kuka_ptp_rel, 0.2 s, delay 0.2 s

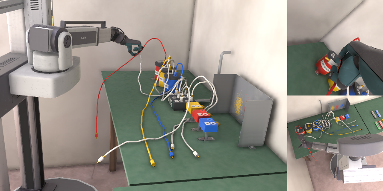R joints -76 82 142 -56 -48 61, 341 703 967, 39 11 -91, 70 60 37, 0, tips 19 36 106, 19 56 103, 7 32 70, -8 29 64, -17 31 57. Torso joints 696. Base. Camera 611 -1306 1518, -10 92 -38, 99 13 5

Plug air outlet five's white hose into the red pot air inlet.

PTP_REL {A1 0.92, A2 -0.30, A3 15.1, A4 -6.17, A5 2.49, A6 -7.45}
GRIP(0.3)
